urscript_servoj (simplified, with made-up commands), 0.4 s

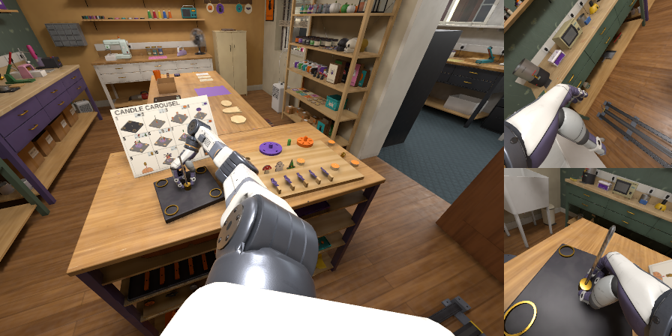R joints 33 60 7 37 82 -107 -71, 415 -625 46, -23 32 -92, 77 63 3, 11, tips 15 27 125, 15 64 125, 6 43 71, -10 40 64, -21 39 58. L joints 58 55 -31 112 58 -97 35, 554 313 248, 0 0 -100, -100 0 0, 96, tips 15 12 123, 21 -106 124, 4 -106 125, -13 -107 122, -28 -104 102. Torso joints 711. Base. Head -81 37. Camera 64 -86 576, 13 -78 -61, -99 -16 0
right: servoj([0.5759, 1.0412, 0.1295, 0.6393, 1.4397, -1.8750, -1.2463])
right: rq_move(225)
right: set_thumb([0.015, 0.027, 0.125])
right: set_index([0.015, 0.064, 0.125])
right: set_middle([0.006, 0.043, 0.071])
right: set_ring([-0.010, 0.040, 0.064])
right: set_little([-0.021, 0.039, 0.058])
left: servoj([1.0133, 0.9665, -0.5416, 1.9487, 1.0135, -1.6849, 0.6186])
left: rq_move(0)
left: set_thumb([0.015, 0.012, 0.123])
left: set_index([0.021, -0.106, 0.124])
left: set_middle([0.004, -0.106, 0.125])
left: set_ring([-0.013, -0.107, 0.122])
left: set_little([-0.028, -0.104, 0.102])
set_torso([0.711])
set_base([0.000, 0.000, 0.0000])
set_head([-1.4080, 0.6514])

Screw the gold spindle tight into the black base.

right: servoj([0.2332, 1.0290, 0.4036, 0.9153, 1.5255, -1.6938, -0.9289])
right: rq_move(255)
right: set_thumb([0.017, 0.049, 0.118])
right: set_index([0.018, 0.044, 0.118])
right: set_middle([0.007, 0.043, 0.067])
right: set_ring([-0.010, 0.040, 0.059])
right: set_little([-0.020, 0.040, 0.055])
set_head([-1.4059, 0.6516])
